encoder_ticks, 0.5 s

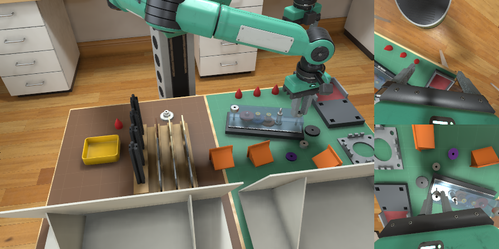R joints 101 0 -112 64 -70 76 67, 672 65 77, 0 0 -100, -14 -99 0, 21. L joints 91 54 -80 126 97 -98 73, 451 218 153, 0 0 -100, 0 100 0, 110. Torso joints 521. Camera 1158 -494 673, -67 29 -68, 43 90 -5
3200,2052,772,2774,1251,2909,2810,21,3085,2661,1133,3487,3149,933,2880,110,521

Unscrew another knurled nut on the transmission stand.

3172,2063,823,2777,1200,2938,2078,0,3084,2661,1133,3487,3148,933,2880,110,522
